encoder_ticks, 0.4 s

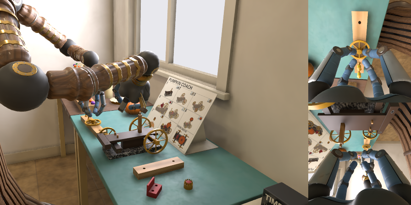R joints 85 60 -99 115 99 -74 -111, 518 -236 224, -4 71 -71, -73 46 50, 30, tips 0 -25 179, 24 0 179, 0 25 179, -24 0 179. L joints 46 59 -114 125 51 -91 139, 431 73 91, 0 1 -100, -60 -80 0, 32, tips 0 26 178, 27 0 179, 0 -26 178, -26 0 179. Torso joints 463. Base. Camera 196 -1237 546, 39 87 -29, 91 -40 3
3016,2729,919,3361,3177,1204,786,30,0,-25,179,24,0,179,0,25,179,-24,0,179,2571,2716,749,3476,2628,1010,3631,32,0,26,178,27,0,179,0,-26,178,-26,0,179,463,0,0,2048

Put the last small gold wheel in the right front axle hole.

3016,2729,918,3362,3176,1204,787,30,0,-25,179,24,0,179,0,25,178,-25,-1,178,2582,2705,731,3461,2610,1031,3623,32,0,26,178,27,0,179,0,-26,178,-26,0,179,463,0,0,2048
